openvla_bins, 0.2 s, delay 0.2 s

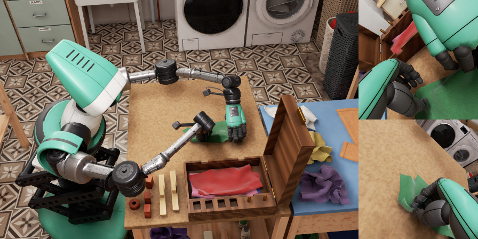R 83 76 1556, 6 71 70, -3 -70 72, 0, tips 14 46 123, 22 56 125, 3 47 124, -12 47 122, -28 49 110. L 213 65 1552, 10 72 69, -4 -69 72, 30, tips 15 -24 124, 21 -69 126, 4 -70 125, -12 -69 122, -28 -72 109. Base. Camera 1171, -4 -72 -70

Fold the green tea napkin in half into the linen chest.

128 128 128 128 128 128 0 128 128 128 128 128 128 128 128 128 128 128 128 128 128 128 131 114 126 128 128 128 81 128 128 128 128 128 128 128 128 128 128 128 128 128 128 128 128 128 128
